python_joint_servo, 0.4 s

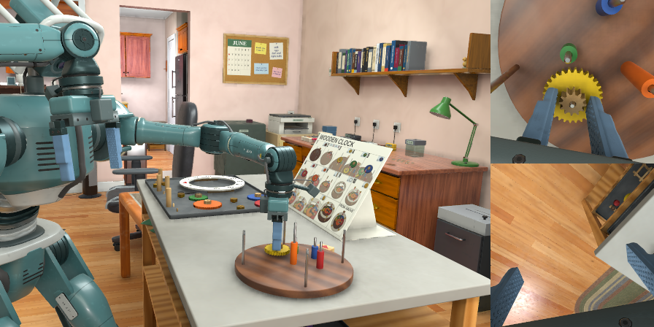R joints 140 51 -110 118 -60 91 -117, 363 -199 283, 12 0 -99, 0 100 0, 110. L joints 86 28 -89 65 -93 87 52, 583 191 50, 0 0 -100, 25 -97 0, 32. Torso joints 321. Base. Camera 863 -779 424, -35 92 -17, 93 36 3
right.servo_j([2.449, 0.893, -1.912, 2.064, -1.045, 1.593, -2.046])
right.gripper.move(0.110)
left.servo_j([1.495, 0.486, -1.562, 1.135, -1.620, 1.519, 0.903])
left.gripper.move(0.032)
torso.move(0.321)
base.move(0.000, 0.000, 0.000)

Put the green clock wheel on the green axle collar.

right.servo_j([2.449, 0.892, -1.911, 2.064, -1.045, 1.593, -2.045])
left.servo_j([1.540, 0.639, -1.540, 1.389, -1.597, 1.578, 1.012])
left.gripper.move(0.035)
